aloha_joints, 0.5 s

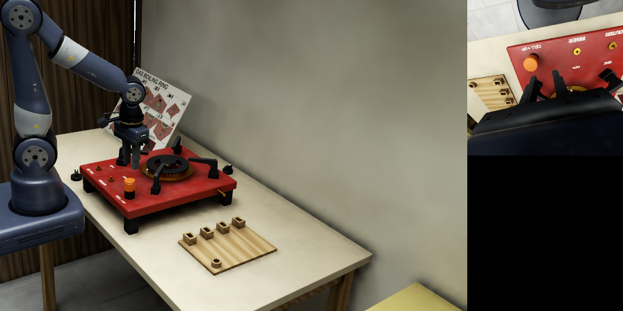R joints 21 3 118 0 59 153, 305 -94 187, 0 -1 -100, -12 99 -1, 32. Torso joints 529. Base. Camera -394 -1350 870, 60 69 -41, 78 -62 9
[0.363, 0.052, 2.061, -0.006, 1.023, 2.662, 0.29, 0.529, 0.000, 0.000, 0.000]

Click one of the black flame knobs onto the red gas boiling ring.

[0.031, 0.069, 2.015, -0.004, 1.058, 2.076, 0.29, 0.529, 0.000, 0.000, 0.000]
